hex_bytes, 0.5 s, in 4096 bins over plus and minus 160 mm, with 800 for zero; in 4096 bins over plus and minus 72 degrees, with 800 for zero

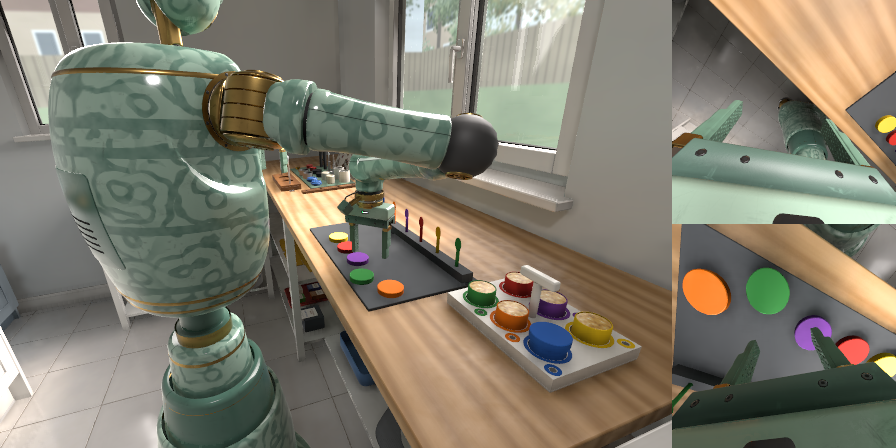R 69 363 754, 0 100 -1, -85 1 53, 72. L -236 232 1193, 0 100 0, 75 0 -66, 110. Base. Camera 419, -2 36 93, 100 4 0

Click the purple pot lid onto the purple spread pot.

75A9D283180080080057E800800800800800800000800800800
